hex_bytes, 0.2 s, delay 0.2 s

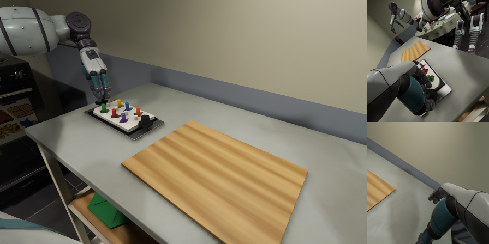R 387 131 99, 0 100 1, 60 0 80, 119, tips 21 -14 152, 30 130 154, 6 130 155. L -318 300 701, 1 100 1, -70 0 72, 34, tips 22 -31 153, 33 -85 154, 9 -85 155. Camera 362, 1 51 86, 100 -3 0

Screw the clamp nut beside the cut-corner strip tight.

7FF7FF8008008008000008008008008008008008008008007FF800800800800800B76800800800800800800800800800
